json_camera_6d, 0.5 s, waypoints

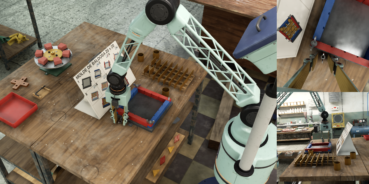R -107 161 1853, 1 73 68, 95 21 -23, 45. Base. Camera 1403, 0 -73 -68
{"arm": {"position": [-0.107, 0.161, 1.853], "rotation": [0.312, -0.649, 0.694, 0.950, 0.208, -0.234], "gripper": 0.045}, "base": [0.000, 0.000, 0.000]}

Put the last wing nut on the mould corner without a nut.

{"arm": {"position": [-0.107, 0.161, 1.853], "rotation": [0.313, -0.649, 0.693, 0.950, 0.209, -0.233], "gripper": 0.009}, "base": [0.000, 0.000, 0.000]}
